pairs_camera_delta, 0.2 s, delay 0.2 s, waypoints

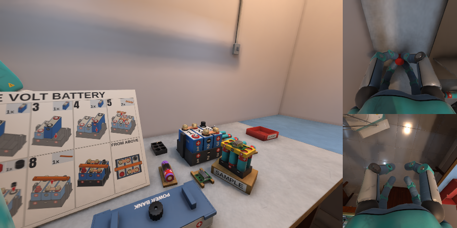R 466 28 -124, 1 97 25, 98 5 -22, 31, tips 0 -22 123, 22 0 123, 0 22 123, -23 0 123. L -470 164 415, 0 97 25, 94 9 -34, 13, tips 0 12 122, 13 0 122, 0 -14 122, -14 0 122. Base. Head 40 14. Camera 281, 0 -97 -25

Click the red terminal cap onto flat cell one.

R: position x=+1 y=+0 z=+0 grip=-1 thumb thumb_x=+0 thumb_y=+0 thumb_z=+0 index index_x=+0 index_y=+0 index_z=+0 middle middle_x=+0 middle_y=+0 middle_z=+0 ring ring_x=+0 ring_y=+0 ring_z=+0 | L: position x=+31 y=-60 z=-17 rotation rx=+0.1 ry=+0.0 rz=+0.0 grip=-13 thumb thumb_x=+0 thumb_y=-22 thumb_z=-15 index index_x=-31 index_y=+0 index_z=-24 middle middle_x=+0 middle_y=+32 middle_z=-25 ring ring_x=+31 ring_y=+0 ring_z=-23 | base forward=+1 left=+0 turn_left=+0.0 | head pan=-0.7 tilt=+0.0
